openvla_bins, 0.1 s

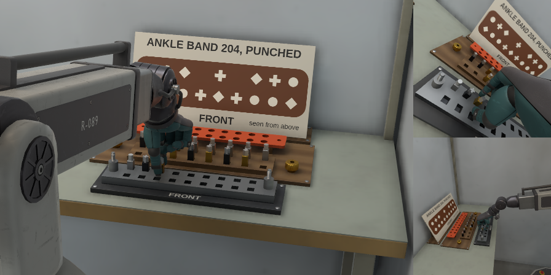R -85 49 1286, -2 90 43, 22 -42 88, 7, tips 15 28 122, 15 68 123, 6 34 81, -8 30 73, -18 31 65. Base. Camera 604, 3 -91 -41

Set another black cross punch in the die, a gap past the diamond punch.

128 128 127 128 128 128 20 128 128 128 128 128 128 128 128 130 128 128 129 129 128 127 128 128 128
